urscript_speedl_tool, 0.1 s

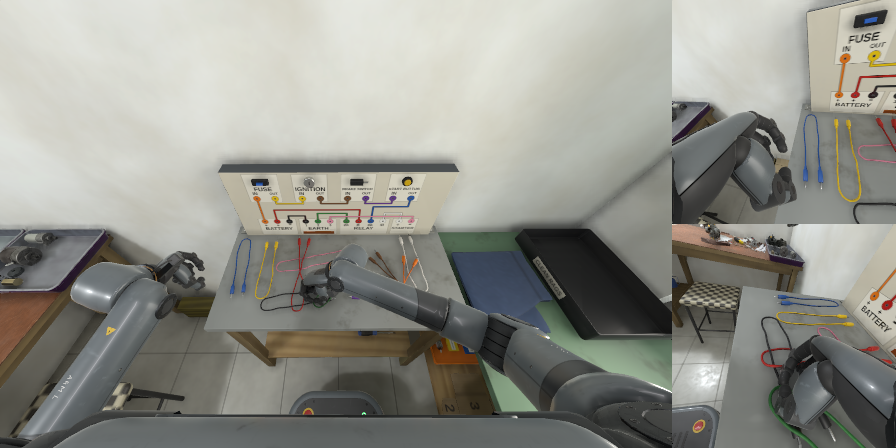R -70 692 282, -6 93 -36, -87 12 48, 0, tips 17 38 108, 24 51 109, 6 44 67, -13 41 59. L -353 536 287, 36 92 13, 57 -11 -81, 10, tips 17 -28 108, 26 -65 109, 6 -44 75, -13 -40 66. Base. Head 0 49. Camera 698, 0 75 66, 100 0 0

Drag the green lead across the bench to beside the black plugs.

speedl(in_tool([0.000, 0.000, 0.000, 0.00, 0.00, 0.00]), a=5) # right
rq_move(255) # right
set_thumb([-0.010, -0.041, 0.010]) # right
set_index([0.000, 0.041, 0.010]) # right
set_middle([0.000, 0.000, 0.020]) # right
set_ring([0.002, -0.002, 0.026]) # right
speedl(in_tool([0.000, 0.000, 0.000, 0.00, 0.00, 0.00]), a=5) # left
rq_move(228) # left
set_thumb([0.000, 0.000, 0.000]) # left
set_index([0.000, 0.000, 0.000]) # left
set_middle([0.000, 0.000, 0.000]) # left
set_ring([0.000, 0.000, 0.000]) # left
set_base([0.000, 0.000, 0.00])
set_head([0.00, 0.00])
